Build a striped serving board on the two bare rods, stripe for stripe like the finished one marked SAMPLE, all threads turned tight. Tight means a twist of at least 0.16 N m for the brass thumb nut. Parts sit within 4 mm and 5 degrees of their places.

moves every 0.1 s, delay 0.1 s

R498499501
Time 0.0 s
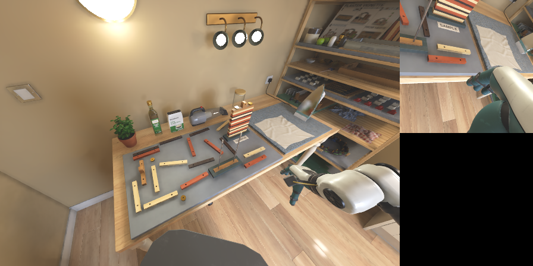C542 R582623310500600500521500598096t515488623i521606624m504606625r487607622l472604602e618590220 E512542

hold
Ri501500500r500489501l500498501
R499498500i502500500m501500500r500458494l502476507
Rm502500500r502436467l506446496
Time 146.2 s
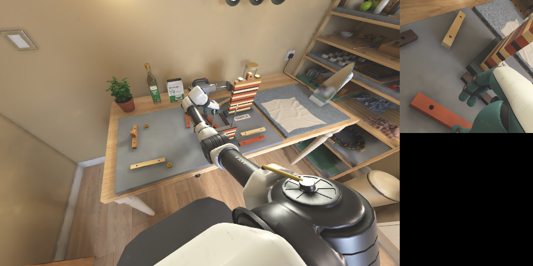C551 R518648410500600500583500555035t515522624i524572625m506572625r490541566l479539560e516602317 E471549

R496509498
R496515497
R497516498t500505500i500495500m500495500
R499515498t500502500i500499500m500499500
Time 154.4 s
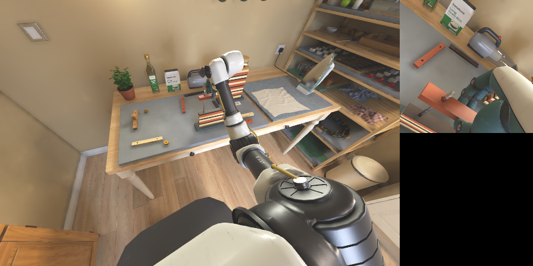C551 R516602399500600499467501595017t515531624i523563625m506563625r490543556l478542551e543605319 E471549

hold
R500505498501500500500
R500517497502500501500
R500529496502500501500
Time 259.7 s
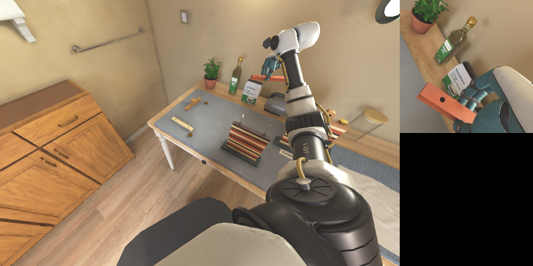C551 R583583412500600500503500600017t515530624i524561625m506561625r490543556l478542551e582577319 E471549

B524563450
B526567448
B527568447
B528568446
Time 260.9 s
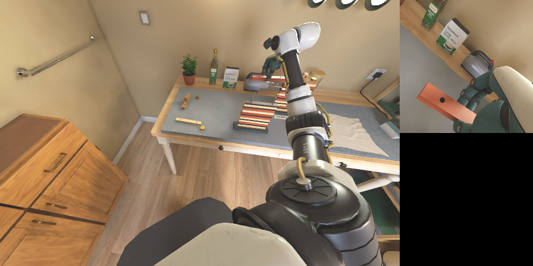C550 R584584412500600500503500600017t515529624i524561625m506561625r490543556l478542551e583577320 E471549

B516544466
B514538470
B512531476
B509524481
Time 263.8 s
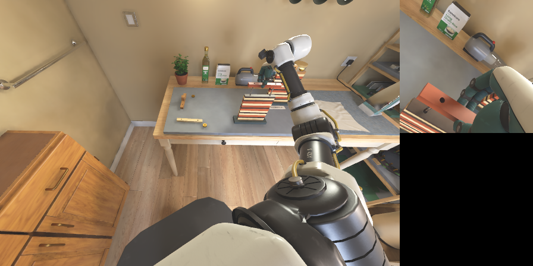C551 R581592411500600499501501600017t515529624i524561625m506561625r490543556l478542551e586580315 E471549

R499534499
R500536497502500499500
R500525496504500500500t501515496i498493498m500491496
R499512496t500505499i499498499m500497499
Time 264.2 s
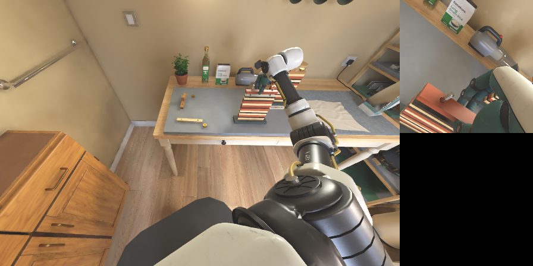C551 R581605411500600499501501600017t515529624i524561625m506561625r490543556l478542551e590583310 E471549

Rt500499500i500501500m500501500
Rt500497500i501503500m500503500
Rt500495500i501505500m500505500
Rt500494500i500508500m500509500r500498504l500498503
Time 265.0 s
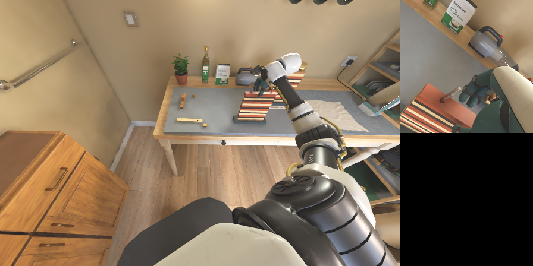C551 R581606410500600501501499600033t515522624i524570625m506571625r490541562l478540555e592583309 E471549

Rr500500502l501499504
Rr500500502
hold
Rr500499501
R499492498t500499500i500501500m500501500r500499501
R499481498
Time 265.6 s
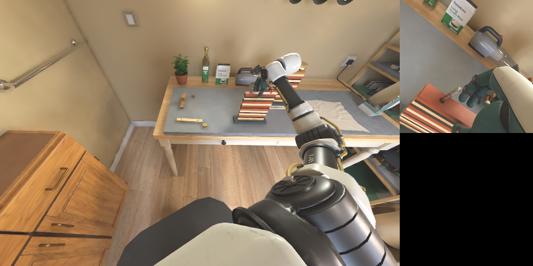C551 R581606410500600501501499600033t515523624i524570625m506571625r490541565l479539559e592582309 E471549

R499466499i500501500m500501500r500500501
R500453499
R499451499
R497460498
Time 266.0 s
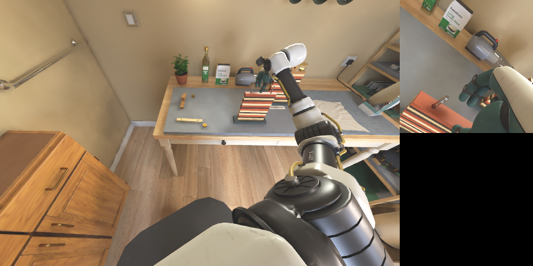C551 R581593410500600501501499600034t515522624i524571625m506572625r490540566l479539559e588579314 E471549

R488477499
R474489501500501499500
R457500503
R442509504500501500500
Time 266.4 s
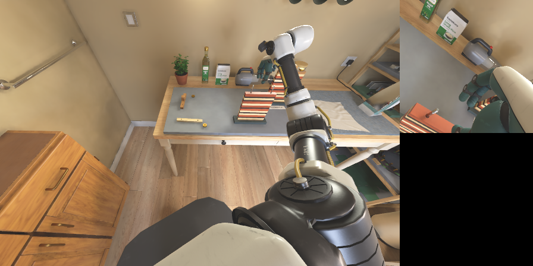C551 R575585411500600501501499600034t515522624i524572625m506572625r490540566l479539559e578582320 E471549

R434516503500501500500
R432521501
R433524499
R435526498
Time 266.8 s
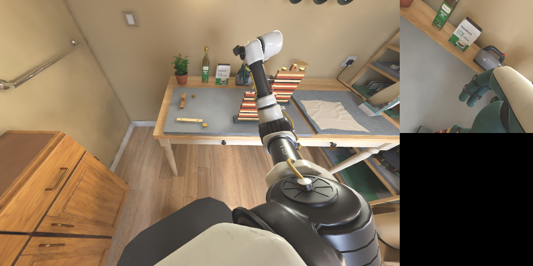C551 R551592412500600501502499600034t515522624i524572625m506572625r490540566l479539559e558593324 E471549

R437529496
R438532495
R440535494500501500500
R440537494
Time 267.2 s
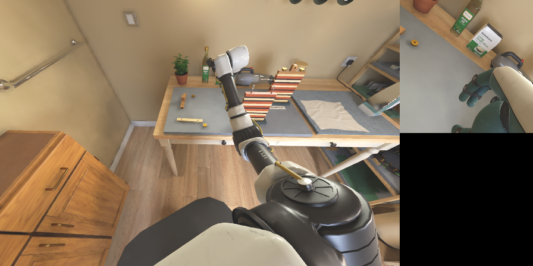C551 R527604411500600501502499600034t515522624i524572625m506572625r490540566l479539559e537602321 E471549

R442540494
R444542494
R446546494500501500500
R449548494
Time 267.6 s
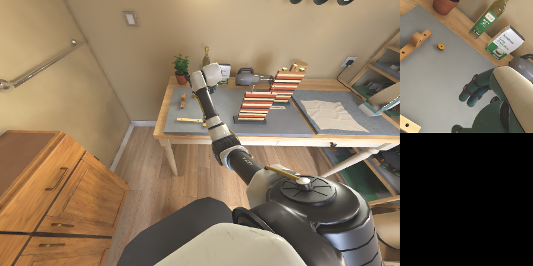C551 R505620410500600500503500600034t515522624i524572625m506572625r490540566l479539559e520607314 E471549

R453549494500501500500
R457549495500501500500
R465543496
R475533497
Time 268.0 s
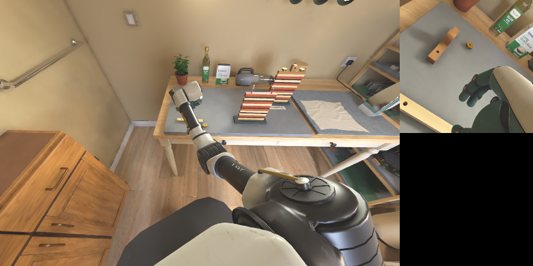C551 R487640408500600499505501600034t515522624i524572625m506572625r490540566l479539559e510608309 E471549

R485520498
hold
R498500499
hold
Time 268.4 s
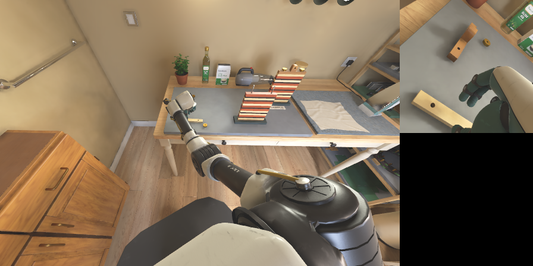C551 R482648408500600500505500600034t515522624i524572625m506572625r490540566l479539559e508608308 E471549

hold
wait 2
R501498499
hold
hold
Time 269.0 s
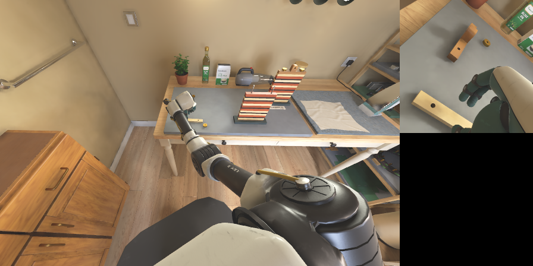C551 R482648408500600500505500600034t515522624i524572625m506572625r490540566l479539559e508608308 E471549

R500498499
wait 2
R500505499500501500500
R499513500500502500500
R499518500
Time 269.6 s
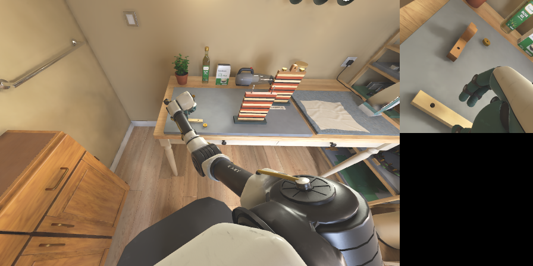C551 R482650408500600500506500600034t515522624i524572625m506572625r490540566l479539559e508608308 E471549

R499516499t500505500i500495500m500494500
R500512499i500490500m500490500
R500509498t500505500i500493500m500495500
R500504499t500505500i500495500m500495500
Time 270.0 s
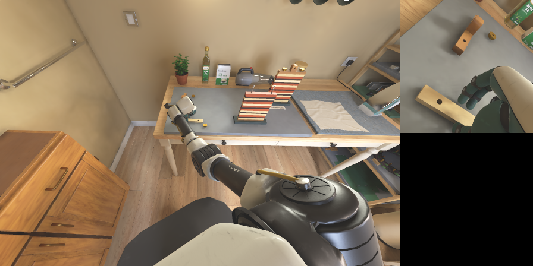C551 R482656408500600500507500600022t515527624i524564625m506564625r490540566l479539559e508608308 E471549

Rt500504500i500498500
Rt500502500i500498500
Rt501507498i499496499m500497499r500500499
Rt502515495i499493498m500494497r500500497l500500498
Rt502521492i498490496m499491495
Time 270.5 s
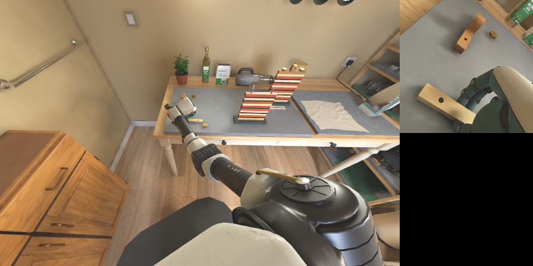C551 R482657408500600500507500600019t515529624i524562626m506563625r490540566l479539559e508608308 E471549

Rt502520493r500500497l501500497
Rt502520494i499488496m499490496r500500497
Rl501501497
Rr500500497
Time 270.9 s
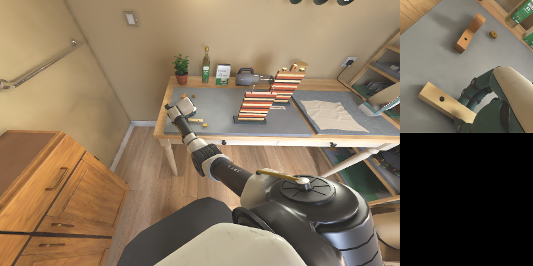C551 R482657408500600500507500600017t515530624i524562625m506562625r490540562l479539556e508608308 E471549

hold
R500492498t502521493i498490497r500501497l500500498
R500481498
R504467501501499500500
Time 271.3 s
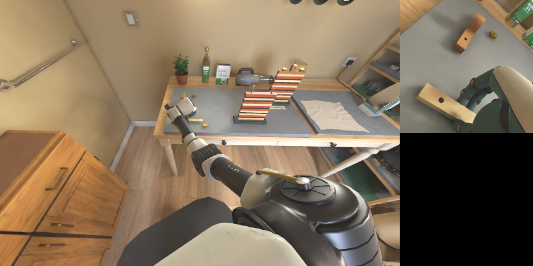C551 R482656408500600500507500600017t515530624i524561625m506562625r490541559l479540553e508608308 E471549

R513454505500497500500r499501498l500501498
R526447509500493500500
R537444511500490500500
R546447510500489500500r500501499l500501499
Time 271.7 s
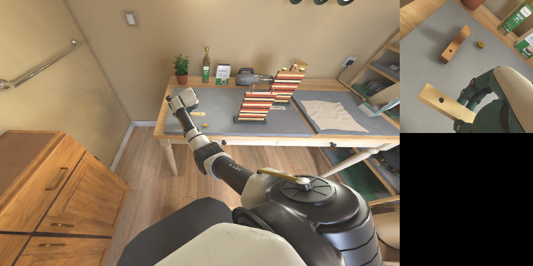C551 R489639411500600500501500600017t515530624i524562625m506562625r490542557l479541551e514607312 E471549

R551448508500489500500
R552450505500489500500
R553451502500489500500
R555452499500489500500
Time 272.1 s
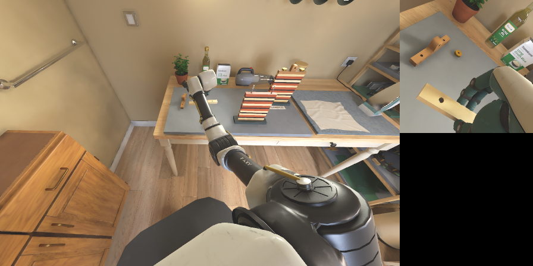C551 R508620414500600501486499599017t515530624i524562625m506562625r490543556l478542551e530603319 E471549

R557453497499490500500
R558455497499492500500
R558457497500493500500
R560459498
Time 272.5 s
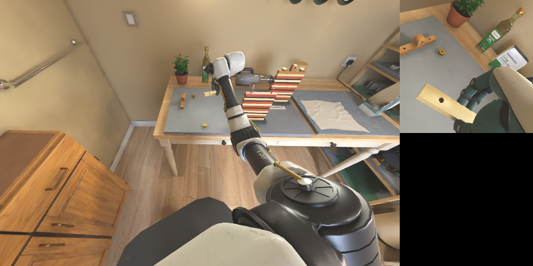C551 R530603414500600500474500597017t515530624i524562625m506562625r490543556l478542551e550595324 E471549

R561461498500498500500
R563464500500502500500
R565469501500505500500
R566475500500511500500
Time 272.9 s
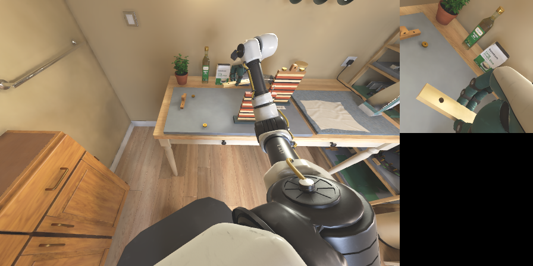C551 R553589414500600500473500596017t515530624i524562625m506562625r490543556l478542551e568584325 E471549

R565482497500517500500
R557488494500520500500
R542495492500518500500
R525498493500512500500
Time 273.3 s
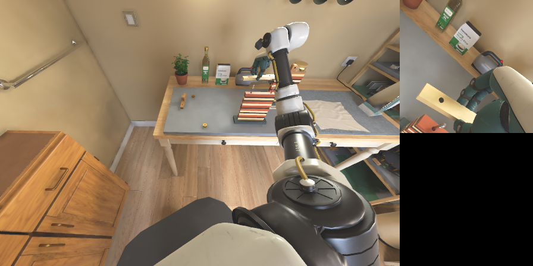C551 R577584413499600500494500600017t515530624i524562625m506562625r490543556l478542551e579578321 E471549

R510498495500506499500i498489496r500501500
R502498498
hold
hold
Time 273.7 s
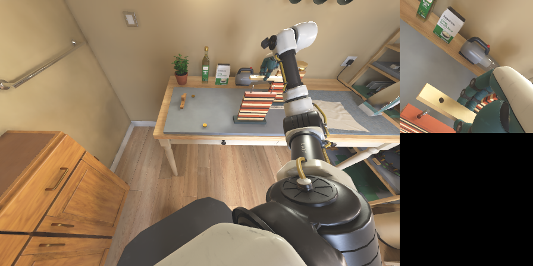C551 R582584412500600500502500600017t514530624i524561625m506562625r490543556l478542551e581578320 E471549

hold
hold
R499498497
hold
hold
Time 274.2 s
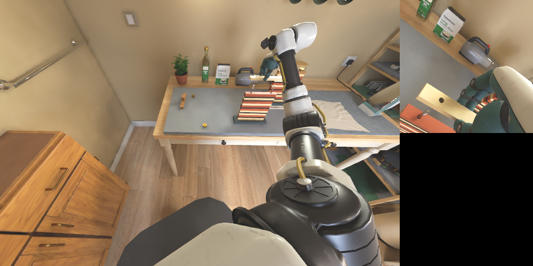C551 R581584412500600500502500600017t514530624i524561625m506562625r490543556l478542551e581578320 E471549

hold
R500505494501501500500
R499512491502501500500
R499514491
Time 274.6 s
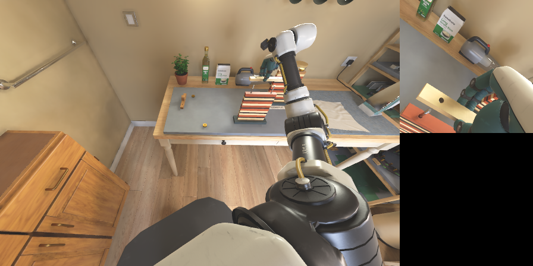C551 R582586411500600501502499600017t514530624i524561625m506562625r490543556l478542551e586578316 E471549

R499510495
R499508498
R498507499
R499506499
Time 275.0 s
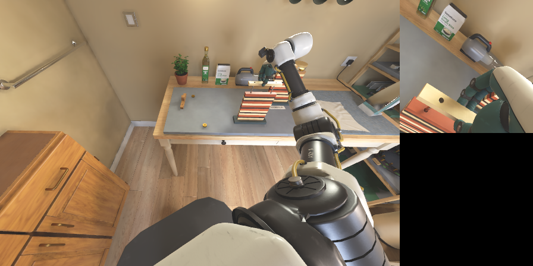C551 R581591410500600501502499600017t514530624i524561625m506562625r490543556l478542551e589579313 E471549

R500505499
hold
hold
R499498498
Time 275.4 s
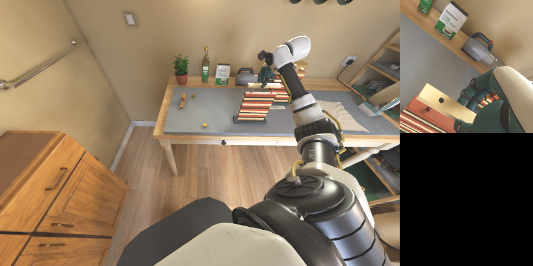C551 R581593410500600501502499600017t514530624i524561625m506562625r490543556l478542551e590579313 E471549

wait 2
R500498500498501500500
R500501501496501500500
R498516501
R498531499499500500500
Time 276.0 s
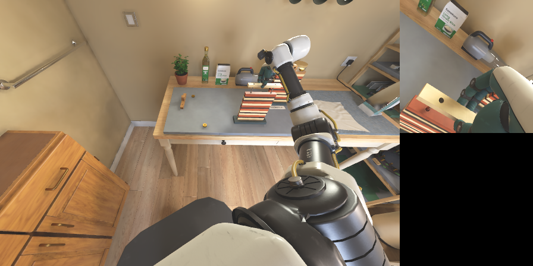C551 R581593411500600498503502600017t514530624i524561625m506562625r490543556l478542551e586581315 E471549

R500528497502500500500
R500513496504500500500t503516495i498492497m500493497
Rt501505499i499497499m500498499
R498498497t500499500i500501500m500501500
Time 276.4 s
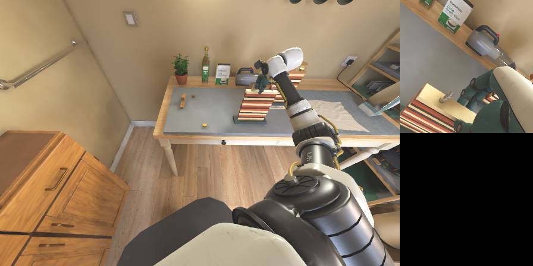C551 R581602410500600501503499600017t514530624i523562625m506562625r490543556l478542551e591582310 E471549

Rt500497500i501503500m500503500
Rt500495500i501505500m500505500
Rt500494500i500508500m500507500r500498503l500499504
Rt501496500i500506500r500499503l500499503
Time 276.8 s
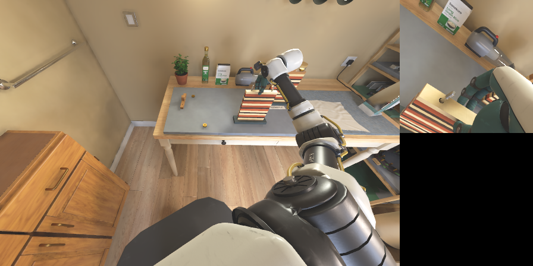C551 R581602410500600501503499600025t514526624i524566625m506566625r490543556l478542551e592582310 E471549

Rm500503500r500498506l501498506
Rr500499504l500499503
hold
Rr500500502l500500502
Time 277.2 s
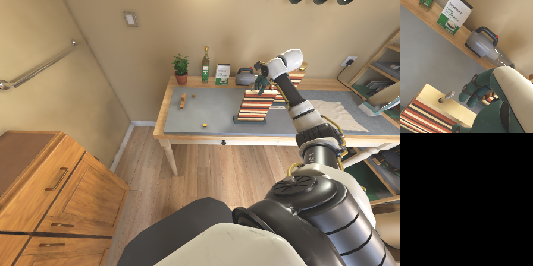C551 R581602410500600501503499600033t515523624i524571625m506570625r490541562l478540557e591582310 E471549

Rr500500502
Rr500500502
Rt500501500r500500502l501500502
R500493498t500499500i500501500m500501500
R500484498
R499470498m500501500r500499501
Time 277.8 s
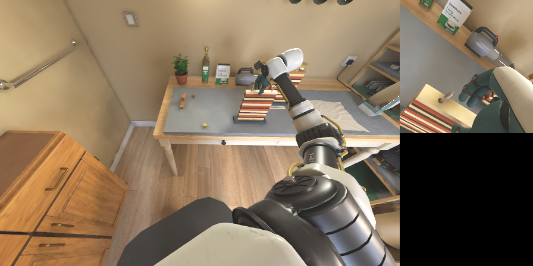C551 R581600410500600501503499600034t515522624i524571625m506571625r490541565l479539559e591581310 E471549

R499458498
R499456499
R499463499
R499477498
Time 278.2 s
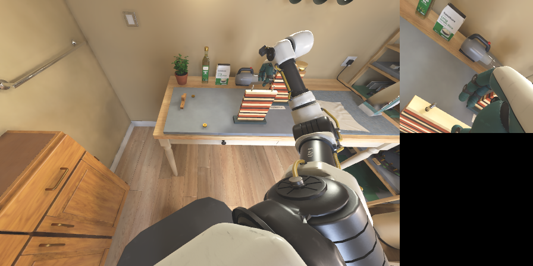C551 R581586410500600501503499600035t515522624i524572625m506572625r490540566l479539559e587578316 E471549

R500488498
hold
hold
B501500501
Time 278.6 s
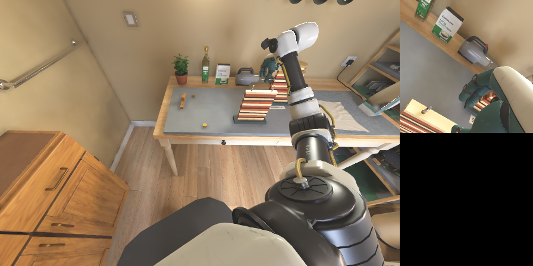C551 R581583410500600501503499600035t515522624i524572625m506572625r490540566l479539559e585578317 E471549

B505497507
B514493518
B524488531
B533484542
